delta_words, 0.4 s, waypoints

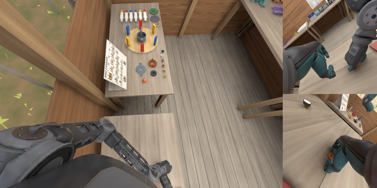R 149 1002 -327, -1 100 0, -30 0 96, 19, tips 17 23 106, 17 71 107, 6 43 74, -10 40 66. L 148 846 -238, -1 100 0, -100 -1 -6, 18, tips 17 -24 107, 17 -70 108, 6 -43 74, -10 -40 66. Base. Camera 997, 0 94 33, 100 0 0

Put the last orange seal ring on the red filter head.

R right 1 up 1 away 2 tipaway 0 close 1t500501501i500500501m500500500r500500500 L right 0 close 1t501500501i500500500m500500499r500500499 B500500500
